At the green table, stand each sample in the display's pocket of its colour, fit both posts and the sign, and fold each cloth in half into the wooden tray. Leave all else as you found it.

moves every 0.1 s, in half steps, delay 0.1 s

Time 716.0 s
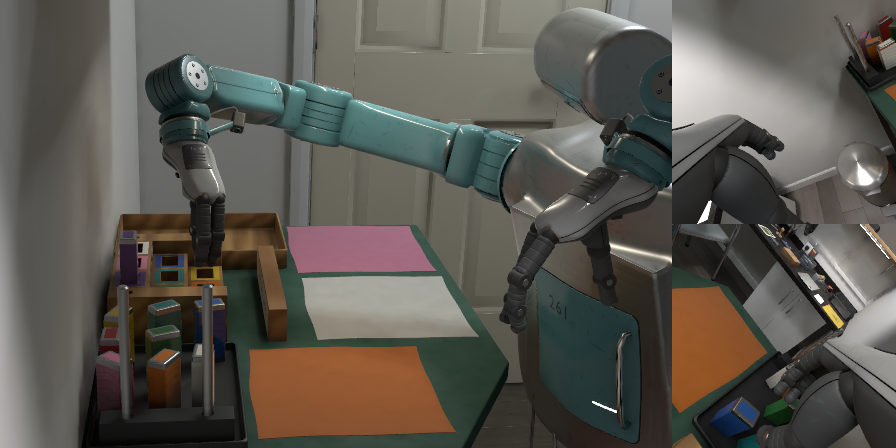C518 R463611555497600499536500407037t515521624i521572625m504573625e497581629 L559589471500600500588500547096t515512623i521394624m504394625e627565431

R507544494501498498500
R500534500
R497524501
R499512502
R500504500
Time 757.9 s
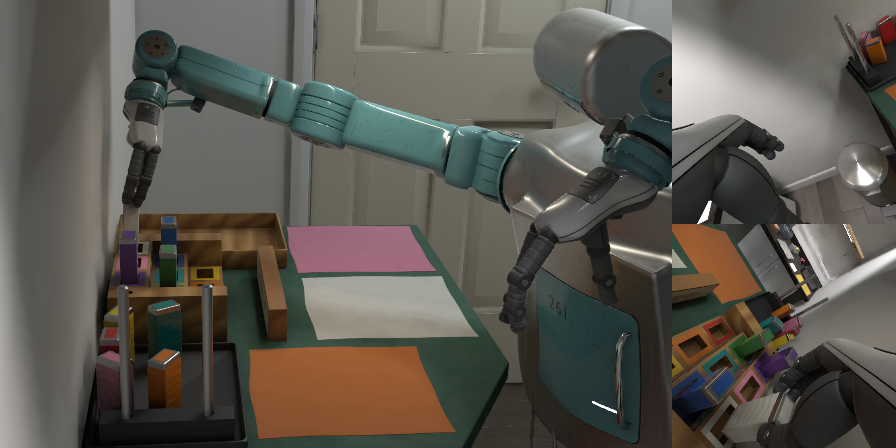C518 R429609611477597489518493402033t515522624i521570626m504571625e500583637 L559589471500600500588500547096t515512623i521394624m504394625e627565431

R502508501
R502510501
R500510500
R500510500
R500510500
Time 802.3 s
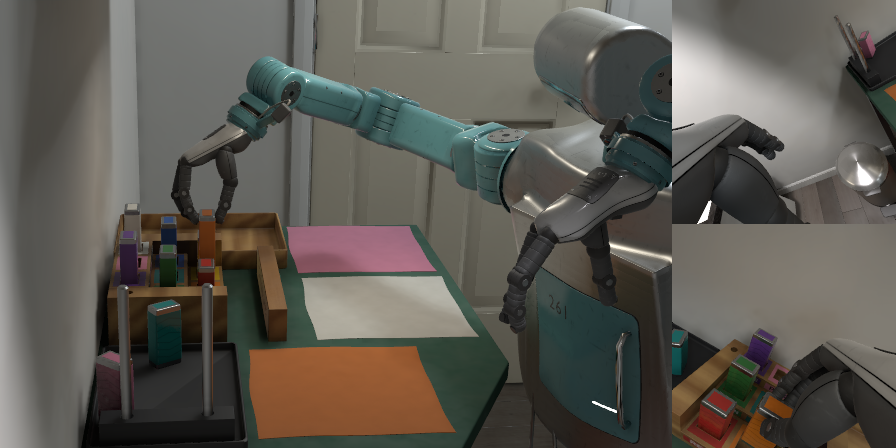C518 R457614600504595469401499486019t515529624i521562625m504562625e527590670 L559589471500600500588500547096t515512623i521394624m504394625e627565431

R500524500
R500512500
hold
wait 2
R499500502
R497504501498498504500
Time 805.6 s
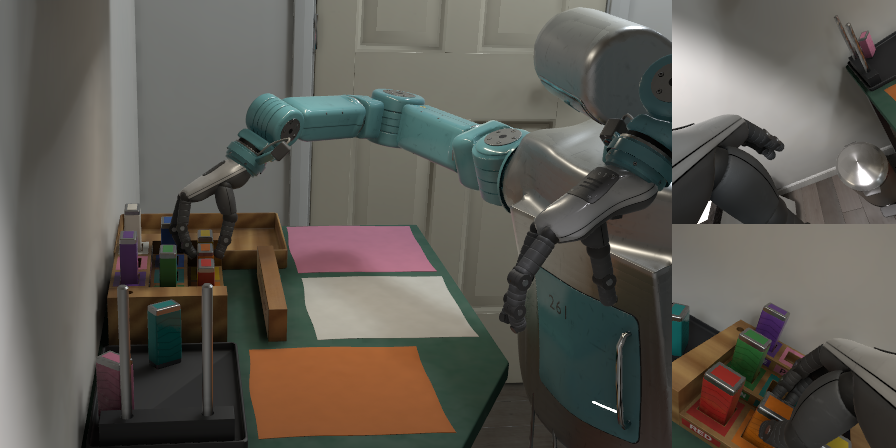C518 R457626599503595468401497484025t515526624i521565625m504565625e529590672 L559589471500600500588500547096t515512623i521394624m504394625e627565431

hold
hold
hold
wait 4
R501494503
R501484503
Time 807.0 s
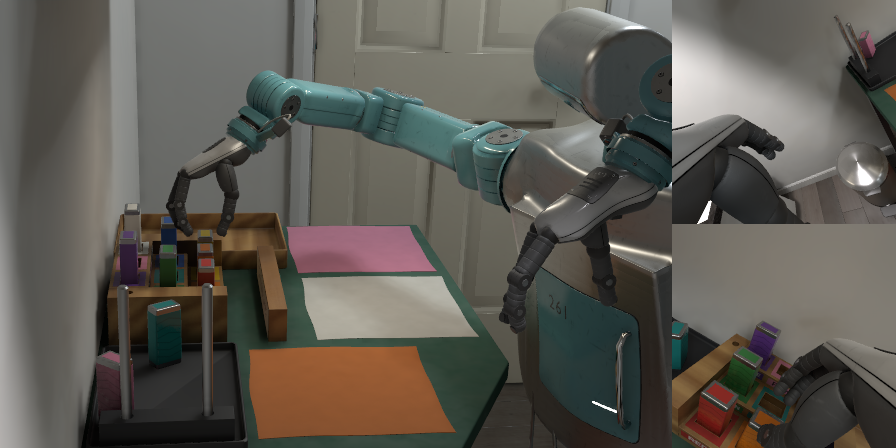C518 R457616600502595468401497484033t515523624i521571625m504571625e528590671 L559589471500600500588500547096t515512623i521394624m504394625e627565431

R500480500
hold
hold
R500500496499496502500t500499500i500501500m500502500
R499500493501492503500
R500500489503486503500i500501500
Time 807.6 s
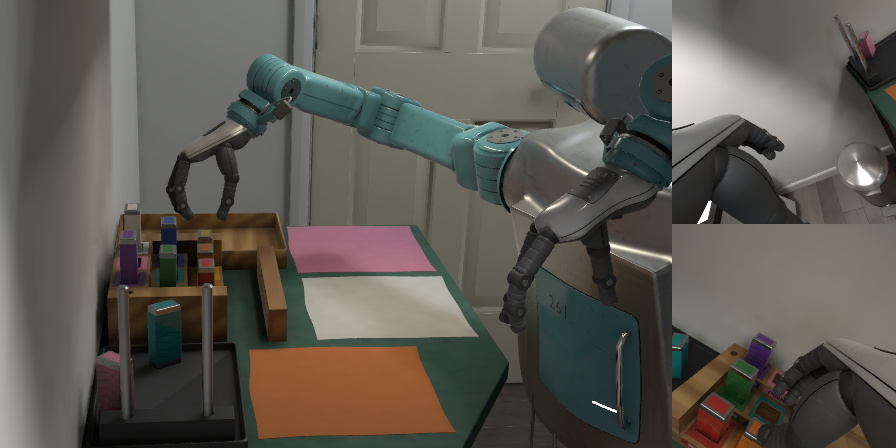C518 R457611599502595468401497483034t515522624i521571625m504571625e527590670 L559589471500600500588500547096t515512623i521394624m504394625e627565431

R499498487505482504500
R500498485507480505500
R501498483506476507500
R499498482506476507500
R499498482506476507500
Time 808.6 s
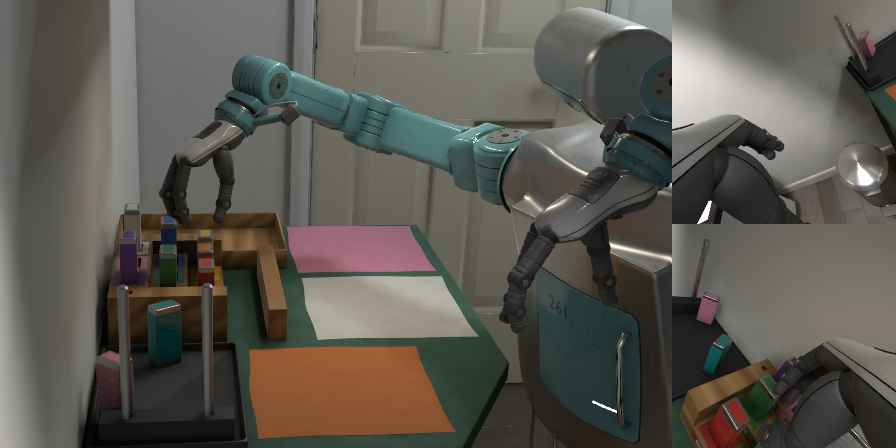C518 R457610591503598478416490446036t515522624i521572626m504573626e520592666 L559589471500600500588500547096t515512623i521394624m504394625e627565431

R502498481506476507500
R502498481506476507500
R499498482506476507500
R499498482506476507500
R501498483506476507500
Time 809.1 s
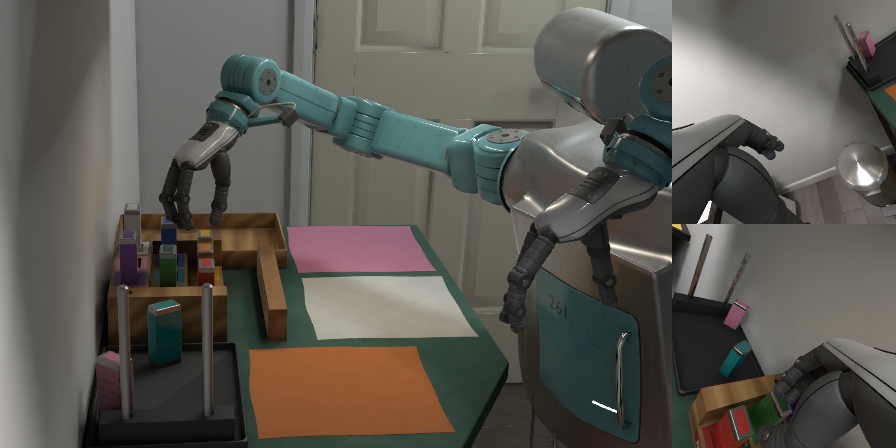C518 R457610587501599485431490428036t515522624i521572626m504573626e516593662 L559589471500600500588500547096t515512623i521394624m504394625e627565431

R501496483506476507500
R502498481504476506500
R500498480504476506500e484496482
R500498480507476505500
R501498483507476505500
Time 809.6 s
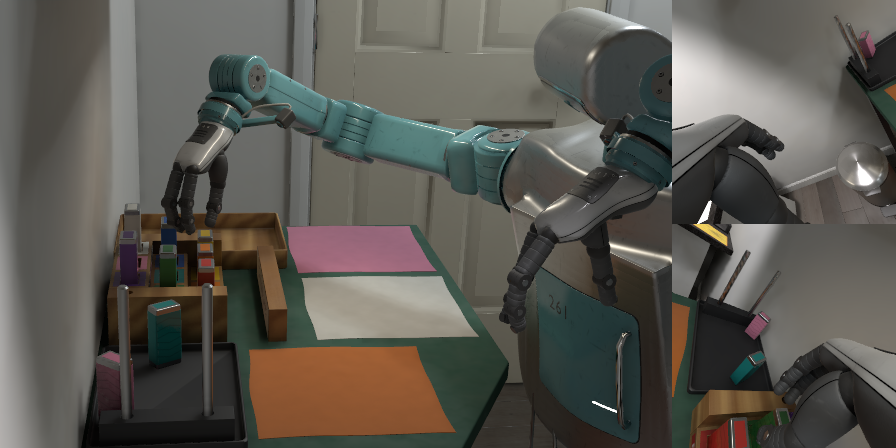C518 R457609582498599489449490414036t515522624i521572626m504573626e512594657 L559589471500600500588500547096t515512623i521394624m504394625e627565431

R501500483506476507500
R499498482506476507500
R500498480504476506500
R500498480504474506500
R500500480504476506500
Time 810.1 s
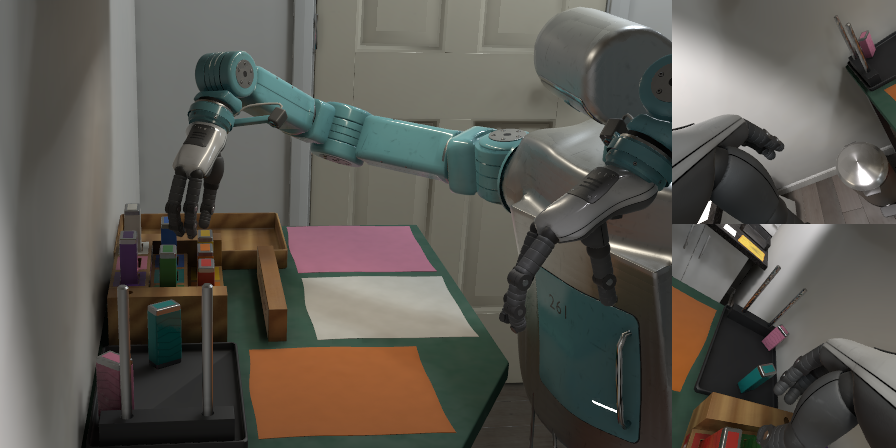C518 R457609577495600494471492405036t515522624i521572626m504573626e507594651 L559589471500600500588500547096t515512623i521394624m504394625e627565431

R500500480504476506500
R498500480504476506500
R498500480504476506500
R498500480504476506500
R498500480504474506500
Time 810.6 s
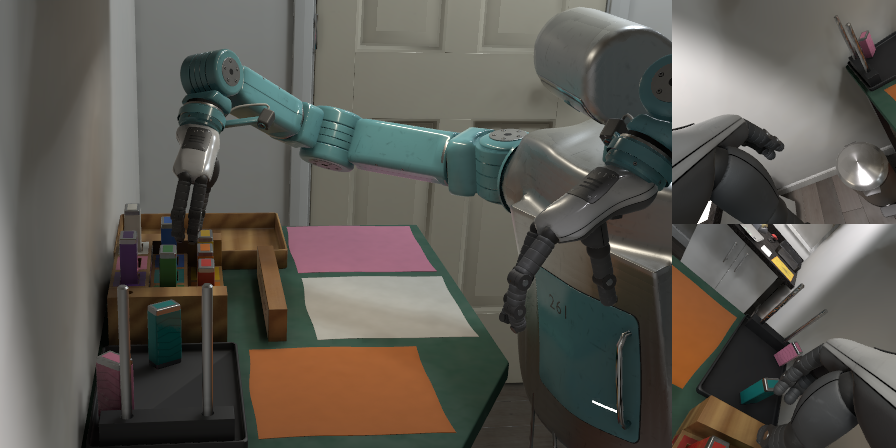C518 R456609572490599495493495400036t515522624i521572626m504573626e503594645 L559589471500600500588500547096t515512623i521394624m504394625e627565431

R499500478502474505500
R497502477501476507500
R495502476501476507500
R495502476502476505500
R495502476502476505500
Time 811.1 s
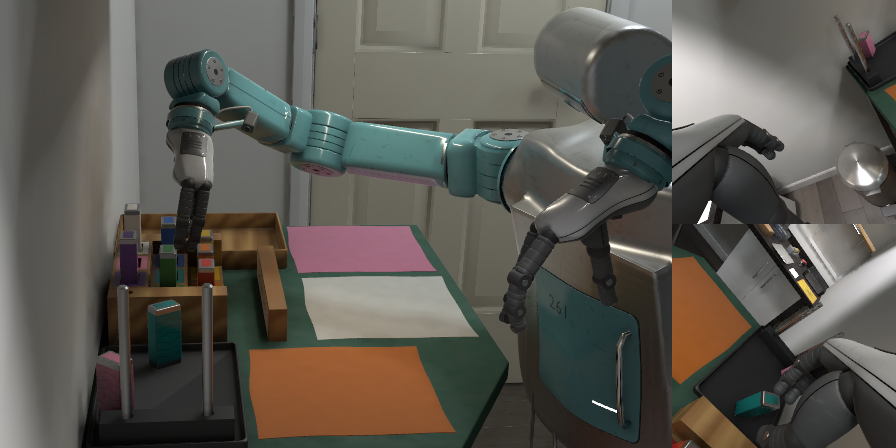C518 R455609566485599495517497401036t515522624i521572626m504573626e499594637 L559589471500600500588500547096t515512623i521394624m504394625e627565431

R495504476500474504500
R493506475498474504500e489492469
R492506473498476504500
R490506472499476506500
R492508473499476506500
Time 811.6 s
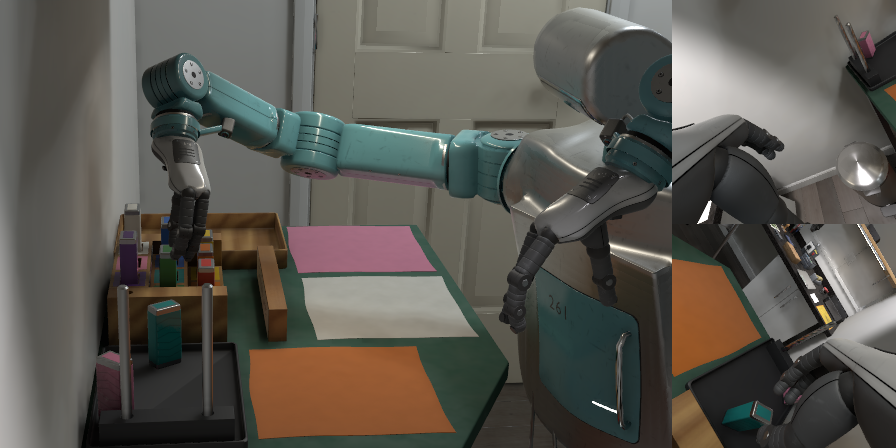C518 R454610559483598491539498408036t515522624i521572626m504573626e495593628 L559589471500600500588500547096t515512623i521394624m504394625e627565431

R492512473498476504500
R492516473498476504500
R491522475500476504500
R493532482500484504500
R498540490499492502500
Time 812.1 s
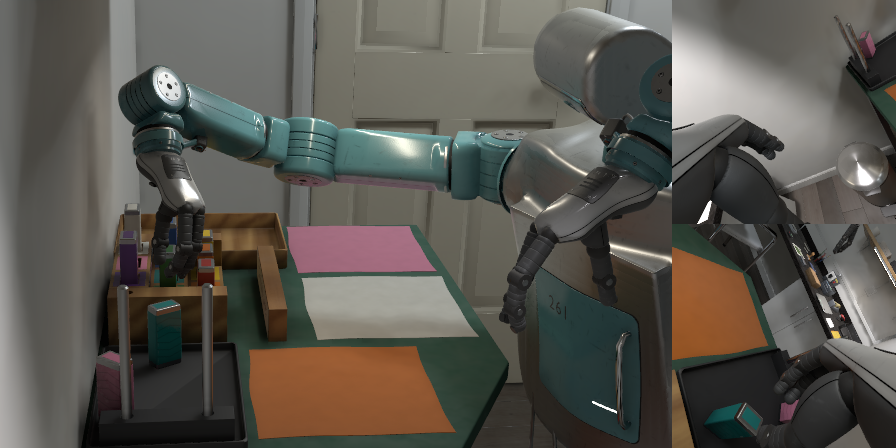C518 R451614552482597486559500419036t515522624i521572626m504573626e493593617 L559589471500600500588500547096t515512623i521394624m504394625e627565431

R499536497
R500524500500498500500
R500512500
hold
hold
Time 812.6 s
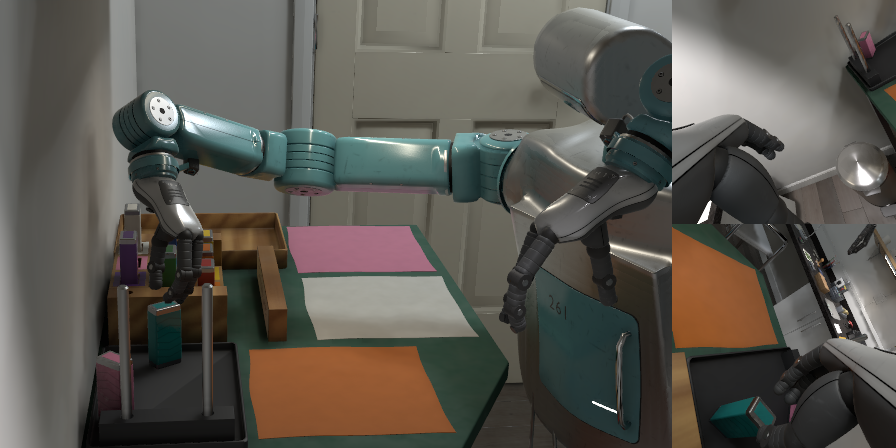C518 R451621550482597485563500422036t515522624i521572626m504573626e493596616 L559589471500600500588500547096t515512623i521394624m504394625e627565431

hold
R500502500
R500508500
R500514500
R500516500
R500518500
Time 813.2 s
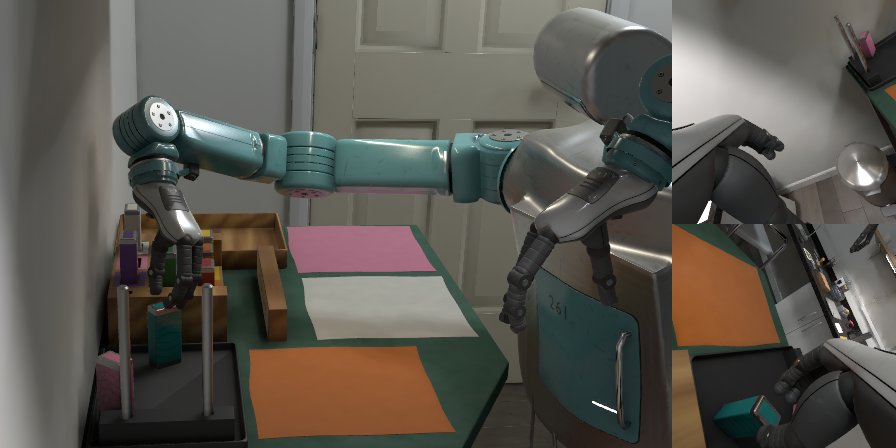C518 R451624550482597485562500422036t515522624i521572626m504573626e493597616 L559589471500600500588500547096t515512623i521394624m504394625e627565431

R500520500
R500520500
R500516500
R500512500
R499508502
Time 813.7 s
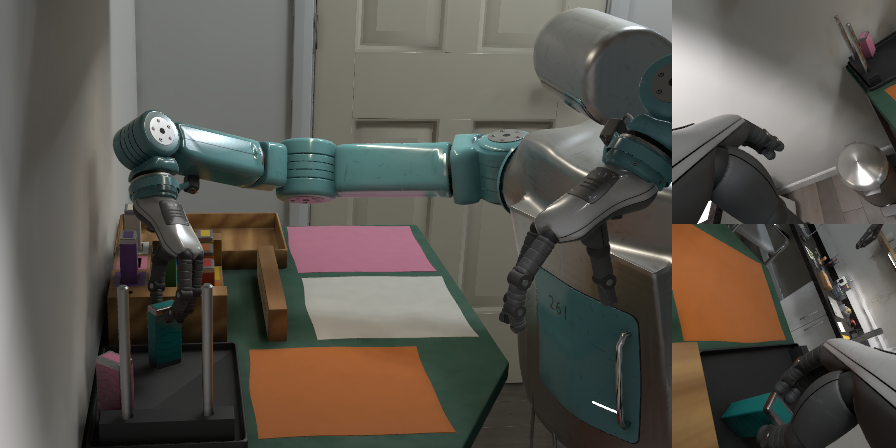C518 R451628550482597485563500422036t515522624i521572626m504573626e494600617 L559589471500600500588500547096t515512623i521394624m504394625e627565431

R499504502
R500502500
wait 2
Rt500503500i500497500m500497500
Rt500505500i500494500m500494500
Rt500505500
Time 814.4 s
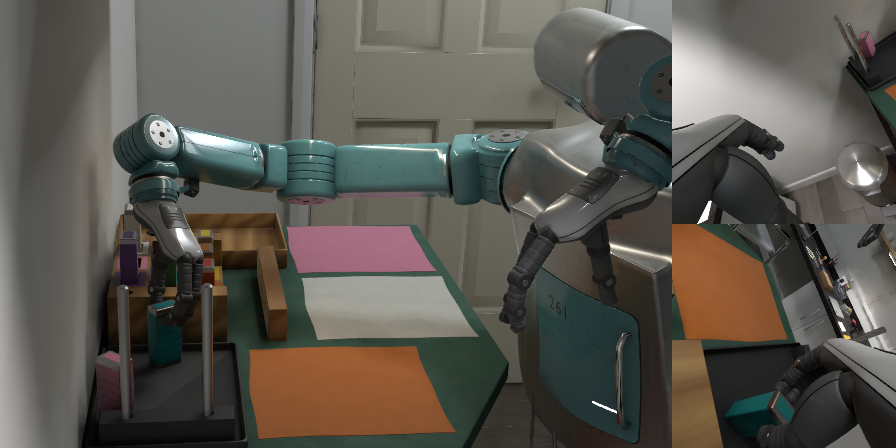C518 R451629551482597485563500422035t515522624i521572626m504572626e494601617 L559589471500600500588500547096t515512623i521394624m504394625e627565431

Rt500505500i500494500m500494500
Rt500504500i500494500m500494500
Rt500504500i500494500m500494500
Rt500499500i500499500m500497500
Rt500505499i500497499m500499499
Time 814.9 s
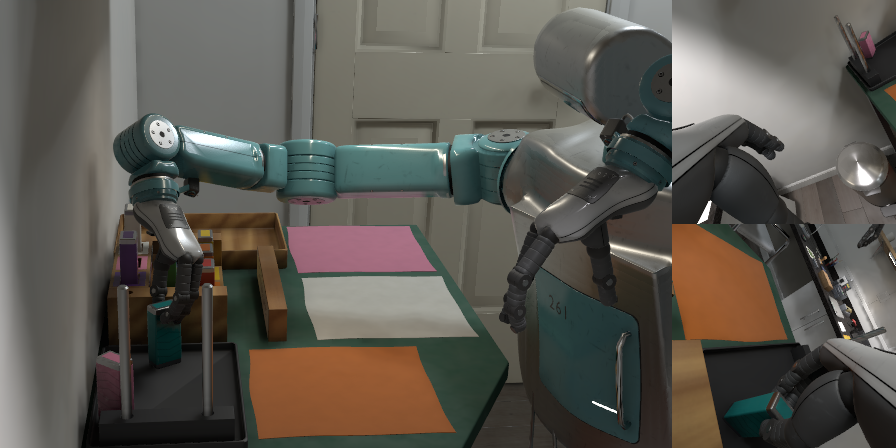C518 R451629550482597485563500422021t515527625i521563626m504563626e494601617 L559589471500600500588500547096t515512623i521394624m504394625e627565431

Rt501511497i499494498m500498498
Rt501515496i499492497m500497498
hold
Rt501514496i500491497m500495498
hold
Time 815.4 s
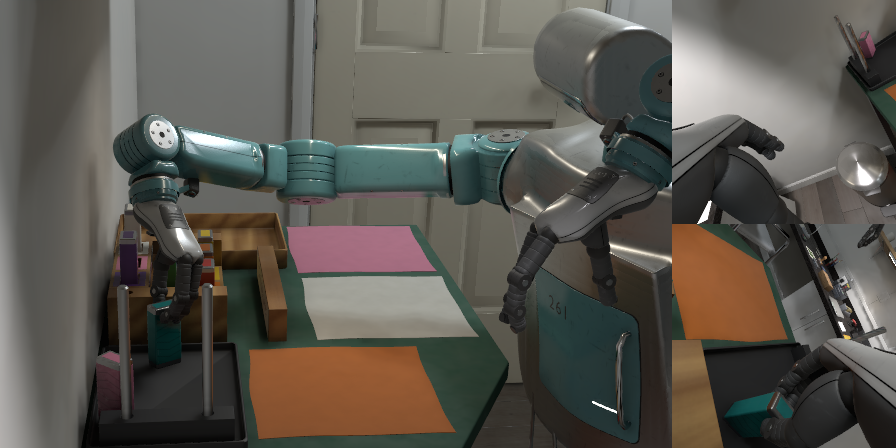C518 R451629551482597485563500422019t515529624i521563625m504563625e494601617 L559589471500600500588500547096t515512623i521394624m504394625e627565431

hold
R500488500
R500474500
R500460500
R500450500
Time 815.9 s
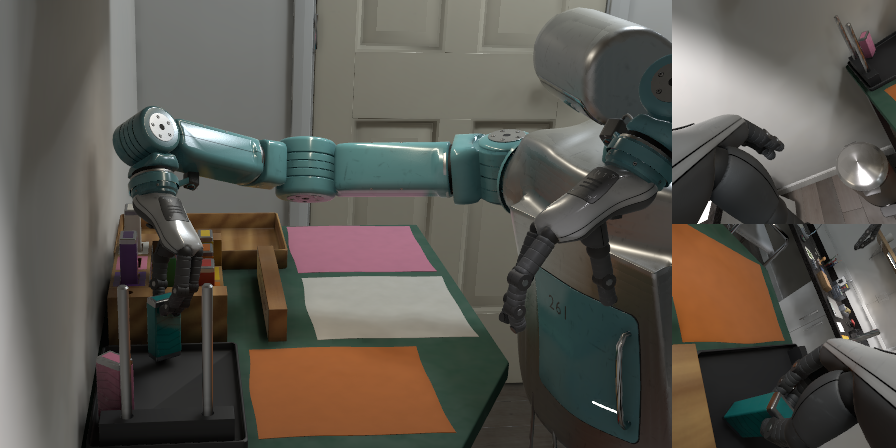C518 R451626551482597485562500422019t515529624i521563625m504563625e493599617 L559589471500600500588500547096t515512623i521394624m504394625e627565431

R500440500
R500434500e500460489
R501434503500504500500e498458490
R502436505500508500500e501464498
R501450509500516500500
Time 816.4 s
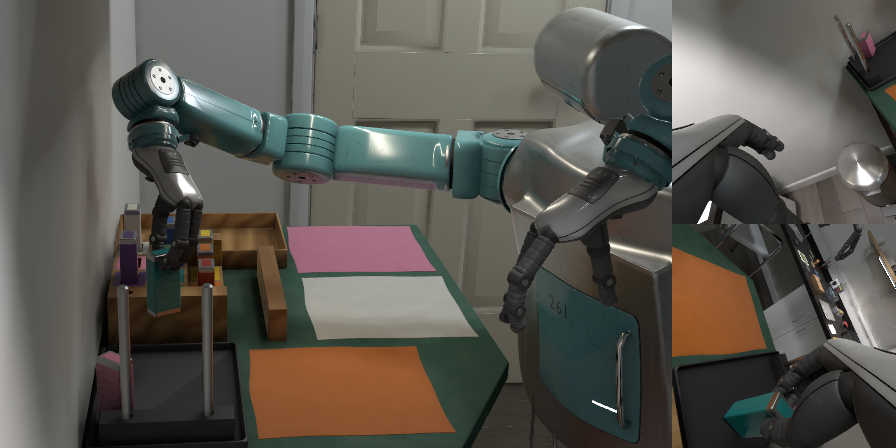C518 R451609551481597485561500421019t515529624i521563625m504563625e493591614 L559589471500600500588500547096t515512623i521394624m504394625e627565431

R501464513500522500500
R499474517501526498500
R501480518501526498500
R500486515500526500500
R500490515498526499500
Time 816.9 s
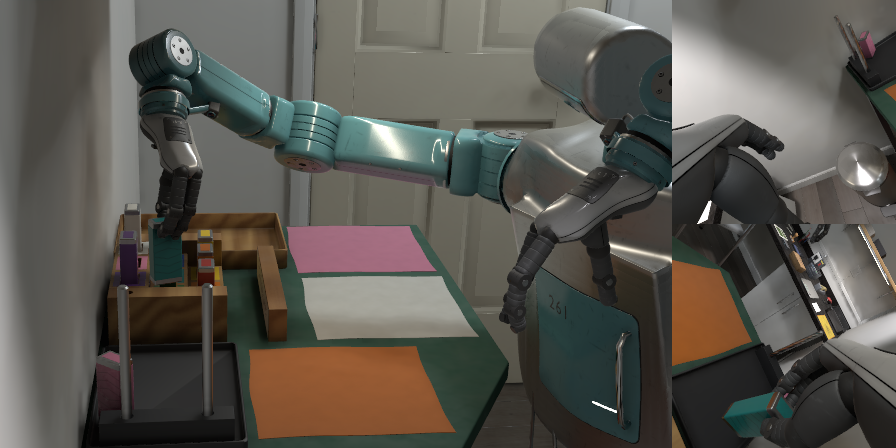C518 R451601555479597490543500410019t515529624i521563625m504563625e494587619 L559589471500600500588500547096t515512623i521394624m504394625e627565431

R502490516498526499500
R502492516501524498500
R500492515501524498500
R500492515501526498500
R499492517500526500500
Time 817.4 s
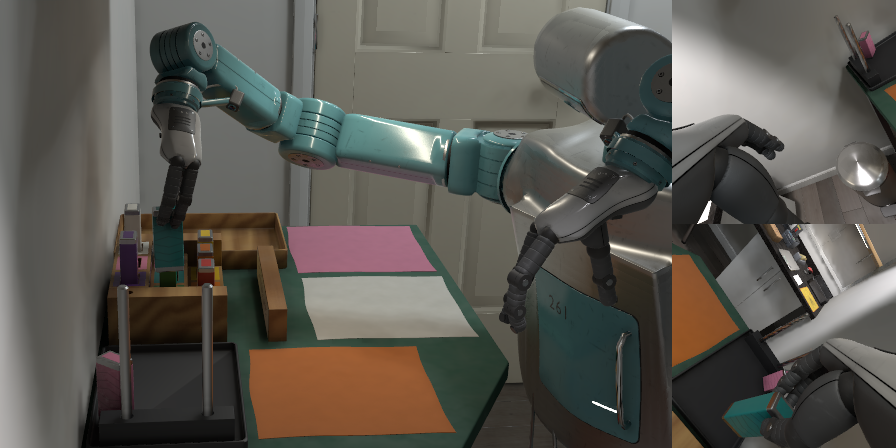C518 R451599559479598495521499402019t515529624i521563625m504563625e495588627 L559589471500600500588500547096t515512623i521394624m504394625e627565431

R501494518500526500500
R499494517500526500500
R499494517501526498500
R499494517501526498500
R499494517500524500500e508492521
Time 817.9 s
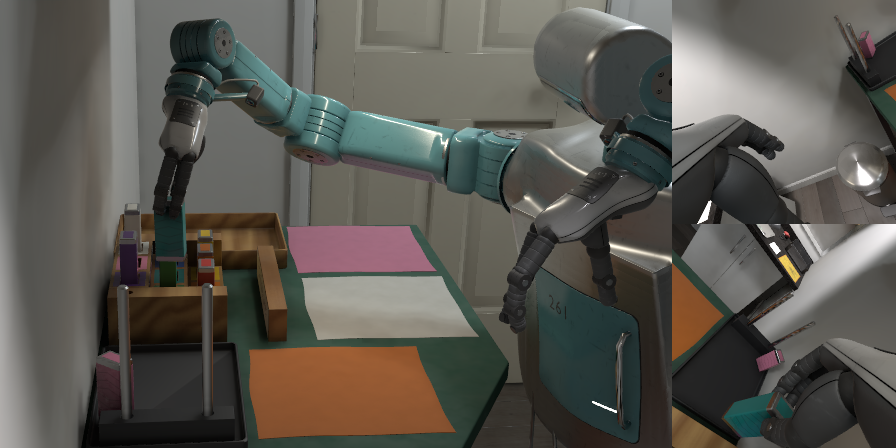C518 R451597564479598501496500400019t515529624i521563625m504563625e497588633 L559589471500600500588500547096t515512623i521394624m504394625e627565431

R497494516500524500500e510492522
R497494518500526500500
R497496518500526500500
R497496518500526500500
R498496519500526500500
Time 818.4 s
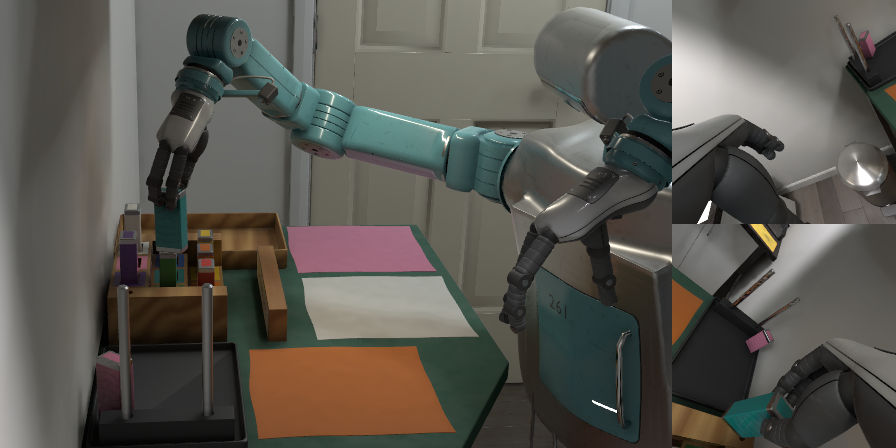C518 R450596569480598506473500404019t515529624i521563625m504563625e499586638 L559589471500600500588500547096t515512623i521394624m504394625e627565431

R498496519501526498500
R496498520501526498500
R494498519502526501500
R496500520502526501500
R496500520500524500500
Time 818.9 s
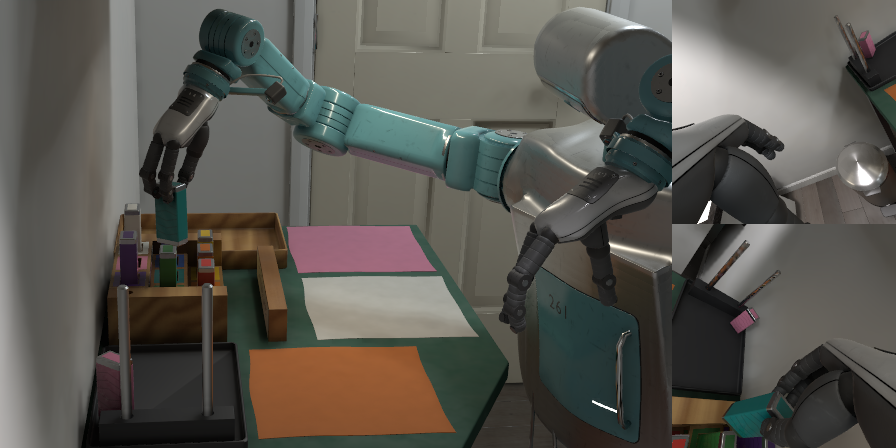C518 R449595574482598511450501413019t515529624i521563625m504563625e501586641 L559589471500600500588500547096t515512623i521394624m504394625e627565431

R493500521500524500500
R493498521500526500500
R493498521503526499500
R494498519503526499500
R494500519502526501500
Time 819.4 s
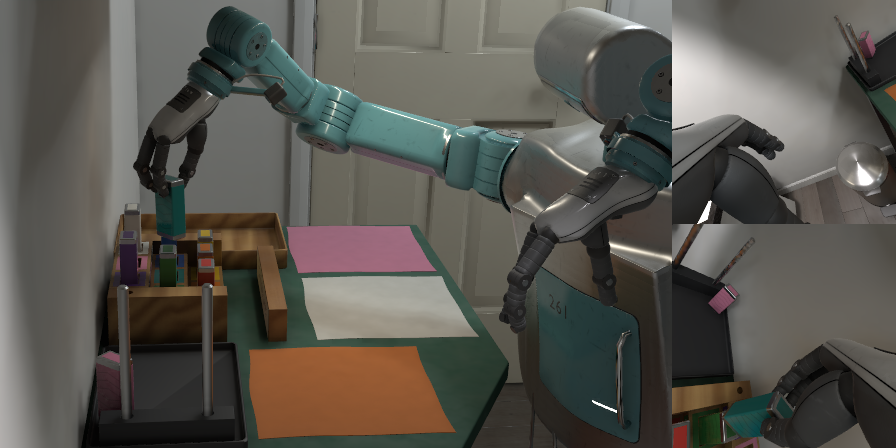C518 R448595580486598516431502427019t515529624i521563625m504563625e502585643 L559589471500600500588500547096t515512623i521394624m504394625e627565431

R496500520500526500500
R495500522500526500500
R493500521502526501500
R493500521502526501500
R494498519500526500500
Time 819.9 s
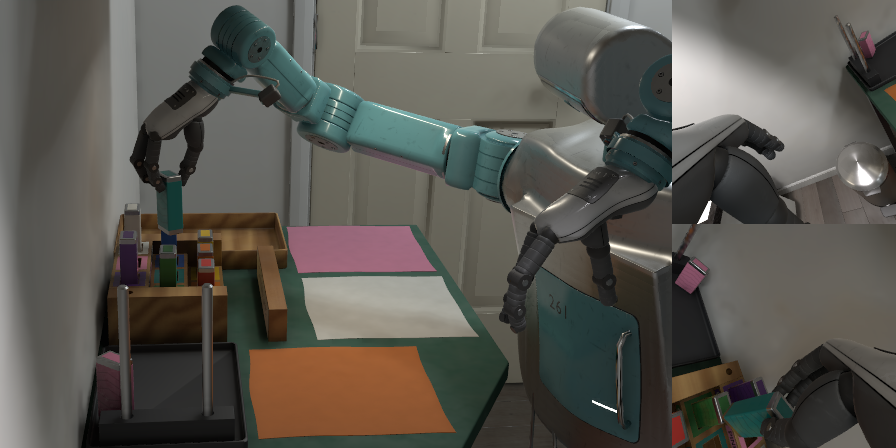C518 R446595586490598519416502446019t515529624i521563625m504563625e502585644 L559589471500600500588500547096t515512623i521394624m504394625e627565431

R493498521500526500500e502488501
R493500521503524499500
R495500522502526501500
R494500519500526500500
R493502521500526500500
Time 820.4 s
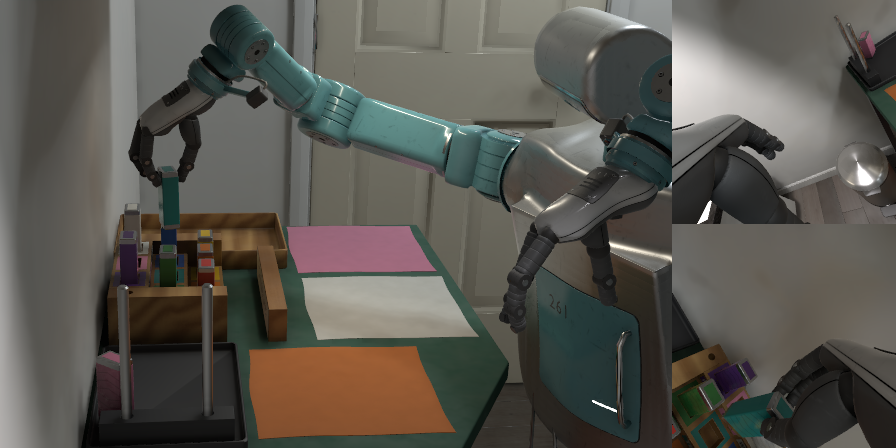C518 R445596592495598522405502468019t515529624i521563625m504563625e503583644 L559589471500600500588500547096t515512623i521394624m504394625e627565431

R493508521500524500500
R495524517502522501500
R496540515503520499500
R498554510
R498560504500504500500
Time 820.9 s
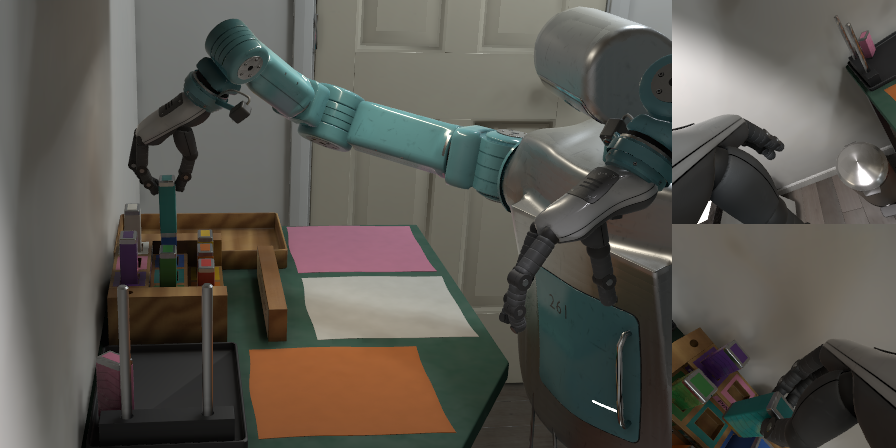C518 R444602596500597523401503488019t515529624i521563625m504563625e503585644 L559589471500600500588500547096t515512623i521394624m504394625e627565431

R500558500
R501550498
R502536501
R502524501
R500512500
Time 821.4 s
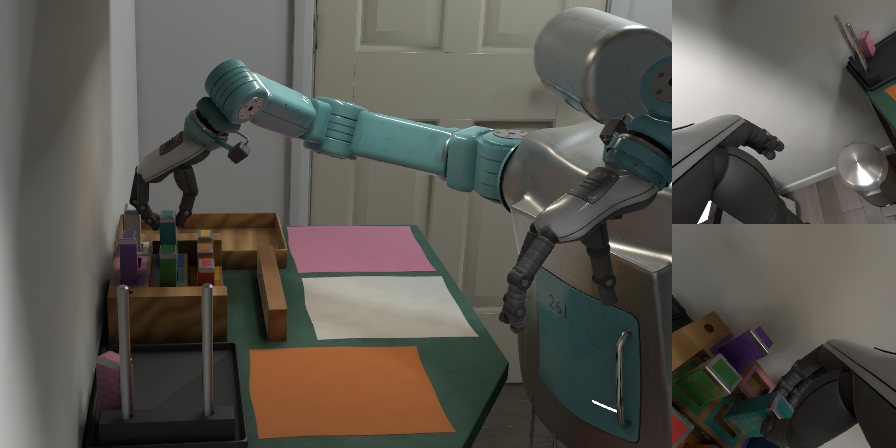C518 R444615597500597523401503488019t515529624i521563625m504563625e504590647 L559589471500600500588500547096t515512623i521394624m504394625e627565431

hold
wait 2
R500502500500498500500
R501506498501494503500
R501508498502492505500
R501510498
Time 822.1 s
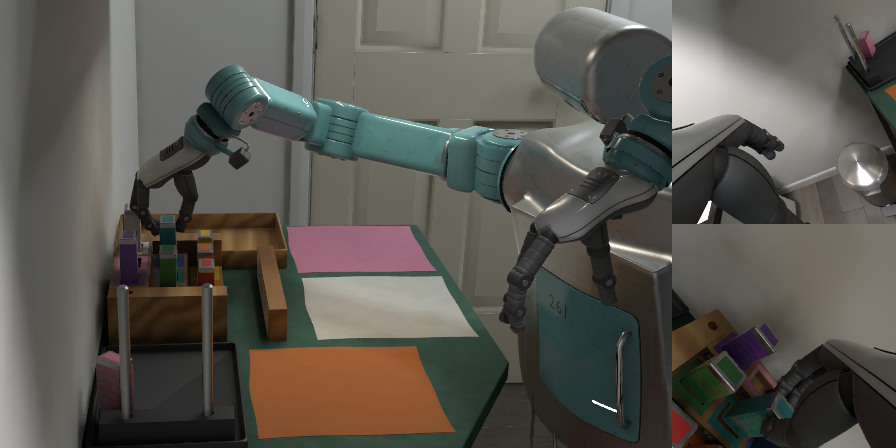C518 R444616596499597523401502486019t515529624i521563625m504563625e505591648 L559589471500600500588500547096t515512623i521394624m504394625e627565431

R500512500
R500512500
R500510500
R500510500
R500512500
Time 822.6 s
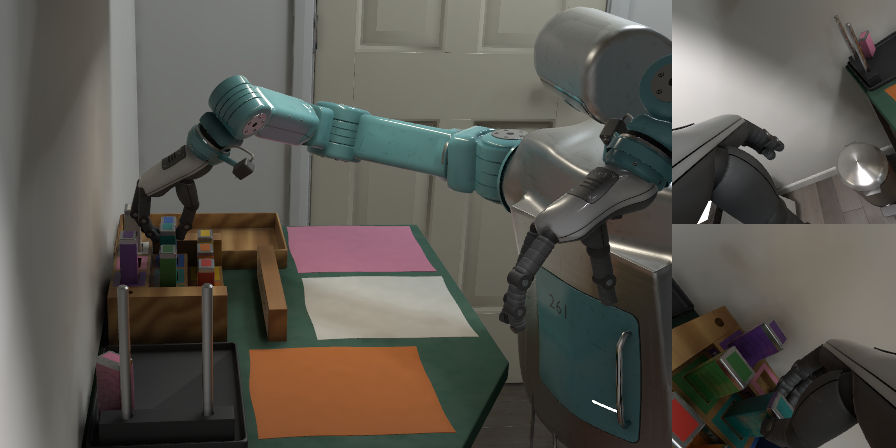C518 R444619596497597524401501484019t515529624i521563625m504563625e505592649 L559589471500600500588500547096t515512623i521394624m504394625e627565431

R500512500
R500510500
R500510500
R500508500
R500498500
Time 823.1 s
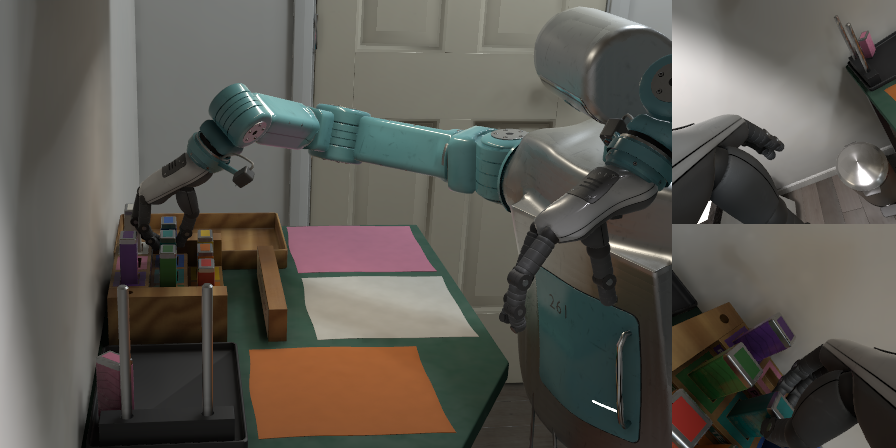C518 R444622596497597523401500484019t515529624i521563625m504563625e506593650 L559589471500600500588500547096t515512623i521394624m504394625e627565431

hold
hold
R500500500
hold
hold
Rt500508498i499494498m501497499
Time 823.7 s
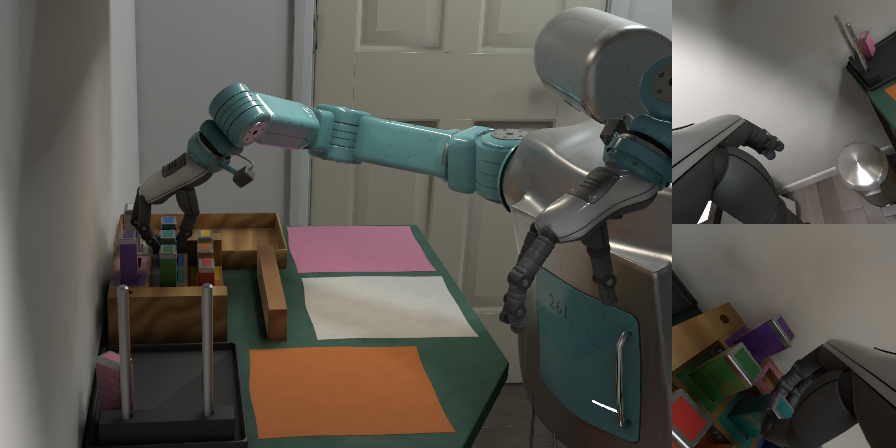C518 R444622596497597523401501484019t515529624i521563625m504563625e506593650 L559589471500600500588500547096t515512623i521394624m504394625e627565431

Rt500501500i500499500m500499500
Rt500499500i500501500m500501500
Rt500499500i500502500m500502500
Rt500499500i500502500m500503500
Rt500498500i500503500m500503500
Rt500496500i500504500m500504500
hold
Rt500499500i500503500
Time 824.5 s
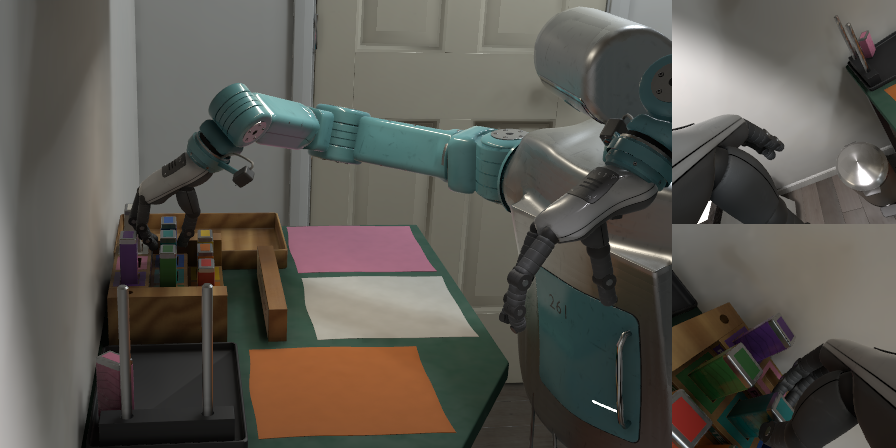C518 R444622596497597524401501484028t515524624i521567625m504568625e506593650 L559589471500600500588500547096t515512623i521394624m504394625e627565431

Rm500501500
Rm500501500
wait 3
R500496500
R500488500
R500478500
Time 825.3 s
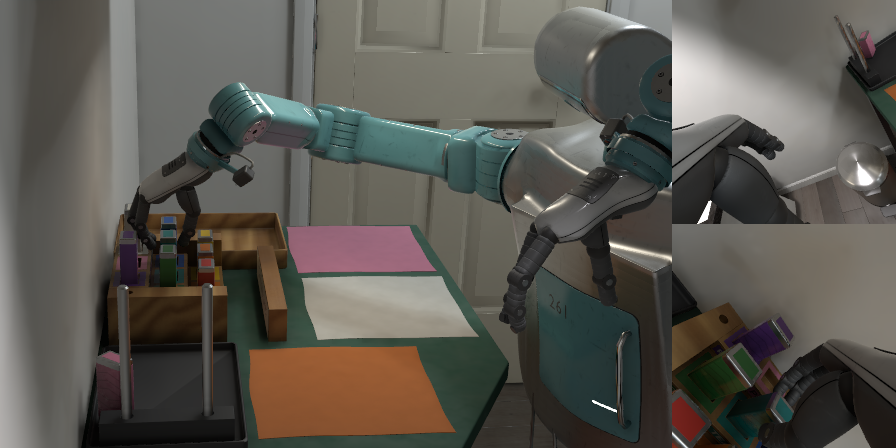C518 R444621596497597524401501484031t515524624i521570625m504570625e506593650 L559589471500600500588500547096t515512623i521394624m504394625e627565431

R500466500
R500452500
R500438500
R500442500
R500468500
